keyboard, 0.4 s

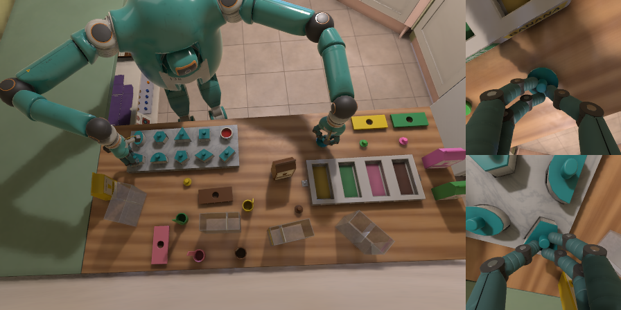R -445 923 350, 3 100 -2, 38 -3 -93, 4, tips 0 -12 144, 12 15 146, -12 4 145. L 301 948 424, 0 100 1, -89 0 45, 3, tips 0 10 145, 12 -15 146, -12 -4 145. Base. Camera 1841, -5 93 35, 100 6 0

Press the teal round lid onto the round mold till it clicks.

R> r4 w1 z33 thumb 0 -18 1 index 0 17 0 middle 0 23 1 L> a40 r48 w3 x3
